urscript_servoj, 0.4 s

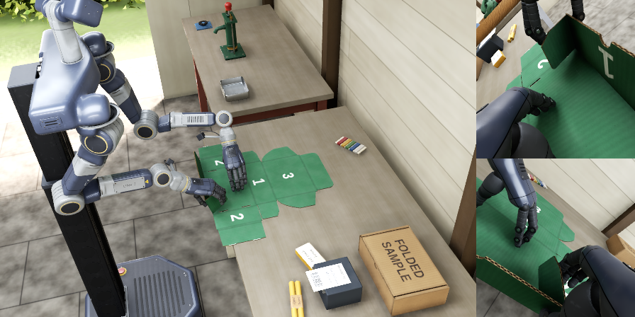R joints 20 -32 -31 109 -30 -33 18, 368 -104 56, 23 0 -97, 97 -1 23, 43, tips 15 20 124, 21 76 126, 4 78 125, -12 79 122, -28 81 109. L joints 1 25 -15 62 44 -79 -84, 469 36 16, 2 -1 -100, 1 100 -1, 96, tips 15 12 123, 21 -104 125, 4 -106 125, -13 -107 122, -28 -104 102. Torso joints 662. Base. Camera 256 -1456 1314, 13 77 -62, 97 -22 -8
servoj([0.3510, -0.5600, -0.5408, 1.9109, -0.5243, -0.5681, 0.3208]) # right
rq_move(142) # right
set_thumb([0.015, 0.020, 0.124]) # right
set_index([0.021, 0.076, 0.126]) # right
set_middle([0.004, 0.078, 0.125]) # right
set_ring([-0.012, 0.079, 0.122]) # right
set_little([-0.028, 0.081, 0.109]) # right
servoj([0.0178, 0.4332, -0.2588, 1.0855, 0.7598, -1.3860, -1.4643]) # left
rq_move(0) # left
set_thumb([0.015, 0.012, 0.123]) # left
set_index([0.021, -0.104, 0.125]) # left
set_middle([0.004, -0.106, 0.125]) # left
set_ring([-0.013, -0.107, 0.122]) # left
set_little([-0.028, -0.104, 0.102]) # left
set_torso([0.662])
set_base([0.000, 0.000, 0.0000])

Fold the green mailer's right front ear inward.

servoj([0.3948, -0.5341, -0.6292, 1.8997, -0.5651, -0.6501, 0.3542]) # right
rq_move(233) # right
set_thumb([0.018, 0.048, 0.117]) # right
set_index([0.021, 0.061, 0.123]) # right
set_middle([0.004, 0.072, 0.124]) # right
set_ring([-0.012, 0.073, 0.122]) # right
set_little([-0.028, 0.075, 0.109]) # right
servoj([0.0099, 0.4363, -0.2715, 1.0663, 0.7264, -1.3843, -1.4476]) # left
rq_move(21) # left
set_index([0.021, -0.106, 0.124]) # left
set_middle([0.006, -0.097, 0.127]) # left
set_base([0.000, 0.000, 0.0001])
